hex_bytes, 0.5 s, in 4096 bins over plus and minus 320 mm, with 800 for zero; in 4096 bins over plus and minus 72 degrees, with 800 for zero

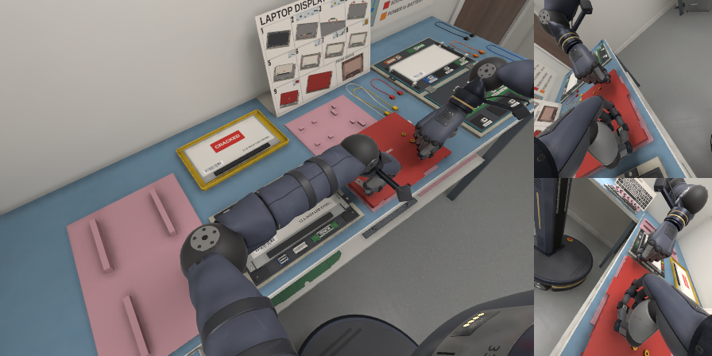R 396 599 483, 0 100 0, -84 0 -54, 3, tips 18 34 106, 18 59 108, 7 45 63, -10 42 56, -22 41 52. L 242 599 382, 0 100 0, -83 0 -56, 3, tips 18 -34 106, 18 -59 108, 7 -45 63, -10 -43 56, -22 -42 51. Base. Camera 634, -4 82 58, 100 5 0

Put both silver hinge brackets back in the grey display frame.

83FAF68037F98127F2FFF80080080080080080080080080080080080080080080082DB8A7FD80B816824FF3800800800800800800800800800800800800800800800800800800
